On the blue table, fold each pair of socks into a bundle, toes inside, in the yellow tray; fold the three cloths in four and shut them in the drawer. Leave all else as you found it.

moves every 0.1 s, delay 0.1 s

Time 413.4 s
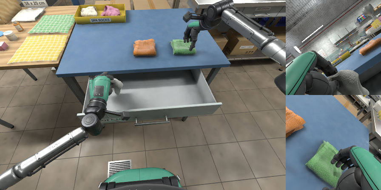C555 R559598398500600498487502599057t515511624i521583625m504583625r487583621l473585609e589551295 L465610343499564577500577436004t516463624i522443627m505444626r488454620l473451609e400590234 E495547

hold
hold
hold
hold
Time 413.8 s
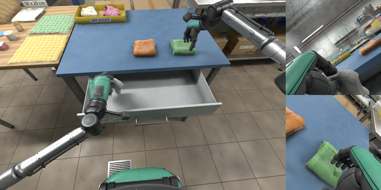C555 R559598398500600498487502599057t515511624i521583625m504583625r487583621l473585609e589551295 L465610343499564577500577436004t516463624i522443627m505444626r488454620l473451609e400590234 E495547

hold
hold
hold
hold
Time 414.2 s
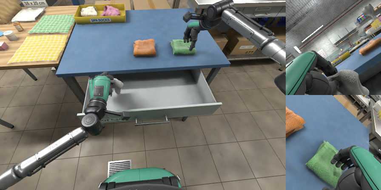C555 R559598398500600498487502599057t515511624i521583625m504583625r487583621l473585609e589551295 L465610343499564577500577436004t516463624i522443627m505444626r488454620l473451609e400590234 E495547

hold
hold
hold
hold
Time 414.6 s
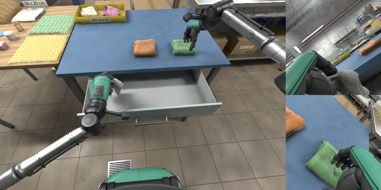C555 R559598398500600498487502599057t515511624i521583625m504583625r487583621l473585609e589551295 L465610343499564577500577436004t516463624i522443627m505444626r488454620l473451609e400590234 E495547

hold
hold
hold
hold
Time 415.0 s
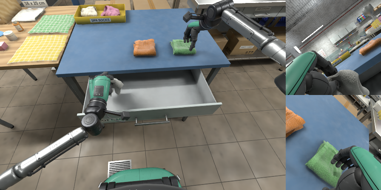C555 R559598398500600498487502599057t515511624i521583625m504583625r487583621l473585609e589551295 L465610343499564577500577436004t516463624i522443627m505444626r488454620l473451609e400590234 E495547

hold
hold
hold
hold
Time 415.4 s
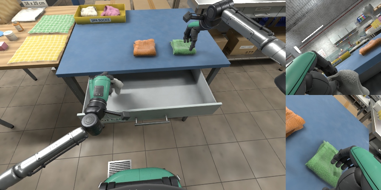C555 R559598398500600498487502599057t515511624i521583625m504583625r487583621l473585609e589551295 L465610343499564577500577436004t516463624i522443627m505444626r488454620l473451609e400590234 E495547

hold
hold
L499500500498500500500
L499499498495501500500
